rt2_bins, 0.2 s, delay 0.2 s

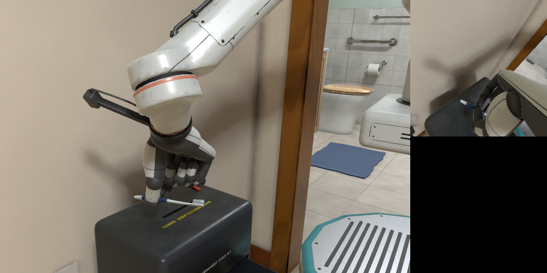R 463 492 511, 19 6 -98, 31 -95 0, 0, tips 25 54 155, 26 78 156, 9 64 89, -15 61 79, -32 60 72. Camera 41 955 825, 54 -79 -28, -82 -57 2

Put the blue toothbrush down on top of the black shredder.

0 128 127 121 128 128 128 255 128 128 128 128 128 128 128 128 128 128 128 128 128 128 128
